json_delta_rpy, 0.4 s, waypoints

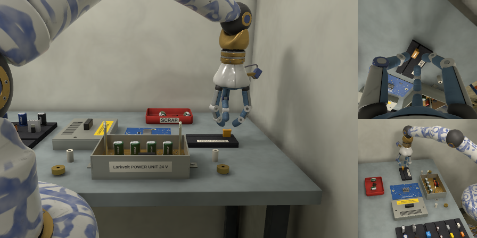R 628 -205 63, 6 2 -100, -95 -31 -6, 28, tips 0 -27 146, 17 10 147, -17 10 146. Base. Camera -151 -278 274, 93 25 -26, 26 -97 2

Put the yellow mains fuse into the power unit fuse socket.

{"arm": {"position": {"x": -0.4, "y": -0.3, "z": -1.4}, "rotation": {"roll": 0.0, "pitch": 0.1, "yaw": -0.4}, "grip": 0.18, "thumb": {"thumb_x": 0.0, "thumb_y": -0.7, "thumb_z": 0.3}, "index": {"index_x": -3.6, "index_y": -2.0, "index_z": 0.0}, "middle": {"middle_x": 3.5, "middle_y": -2.0, "middle_z": 0.0}}, "base": {"forward": -0.1, "left": 0.0, "turn_left": 0.0}}
